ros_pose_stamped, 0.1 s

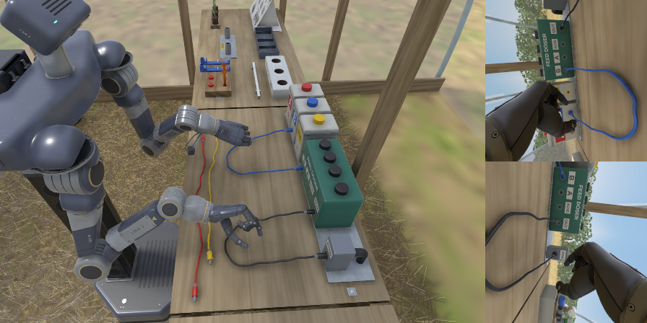R 495 -285 113, 57 -64 -52, 80 58 18, 22, tips 15 21 124, 15 73 125, 6 44 74, -10 40 66, -21 39 60. L 495 122 111, 49 59 -64, -79 62 -4, 21, tips 15 -21 124, 15 -72 126, 7 -43 74, -10 -40 66, -22 -39 59. Base. Camera 448 -692 845, 4 69 -72, 100 -5 0
right_pose: {position: {x: 0.4954, y: -0.2847, z: 0.1127}, orientation: {x: 0.435, y: 0.754, z: -0.152, w: 0.468}}
right_gripper: {position: 0.0220}
right_thumb: {thumb_x: 0.0150, thumb_y: 0.0211, thumb_z: 0.1240}
right_index: {index_x: 0.0154, index_y: 0.0726, index_z: 0.1251}
right_middle: {middle_x: 0.0061, middle_y: 0.0435, middle_z: 0.0740}
right_ring: {ring_x: -0.0102, ring_y: 0.0404, ring_z: 0.0659}
right_little: {little_x: -0.0215, little_y: 0.0390, little_z: 0.0598}
left_pose: {position: {x: 0.4948, y: 0.1217, z: 0.1115}, orientation: {x: -0.402, y: 0.812, z: 0.170, w: 0.387}}
left_gripper: {position: 0.0210}
left_thumb: {thumb_x: 0.0152, thumb_y: -0.0215, thumb_z: 0.1245}
left_index: {index_x: 0.0151, index_y: -0.0718, index_z: 0.1256}
left_middle: {middle_x: 0.0067, middle_y: -0.0431, middle_z: 0.0742}
left_ring: {ring_x: -0.0096, ring_y: -0.0401, ring_z: 0.0657}
left_little: {little_x: -0.0216, little_y: -0.0389, little_z: 0.0594}
base: {forward: 0.0000, left: 0.0000, turn_left: 0.000}

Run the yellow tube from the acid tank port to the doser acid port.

right_pose: {position: {x: 0.4721, y: -0.2815, z: 0.1083}, orientation: {x: 0.474, y: 0.737, z: -0.178, w: 0.447}}
right_thumb: {thumb_x: 0.0150, thumb_y: 0.0212, thumb_z: 0.1240}
right_index: {index_x: 0.0153, index_y: 0.0723, index_z: 0.1250}
right_middle: {middle_x: 0.0063, middle_y: 0.0437, middle_z: 0.0744}
right_ring: {ring_x: -0.0103, ring_y: 0.0403, ring_z: 0.0655}
right_little: {little_x: -0.0212, little_y: 0.0391, little_z: 0.0593}
left_pose: {position: {x: 0.4720, y: 0.1667, z: 0.1067}, orientation: {x: -0.440, y: 0.794, z: 0.190, w: 0.373}}
left_thumb: {thumb_x: 0.0153, thumb_y: -0.0212, thumb_z: 0.1246}
left_index: {index_x: 0.0150, index_y: -0.0715, index_z: 0.1256}
left_middle: {middle_x: 0.0066, middle_y: -0.0431, middle_z: 0.0743}
left_ring: {ring_x: -0.0097, ring_y: -0.0401, ring_z: 0.0656}
left_little: {little_x: -0.0213, little_y: -0.0389, little_z: 0.0595}
base: {forward: 0.0001, left: 0.0000, turn_left: 0.000}
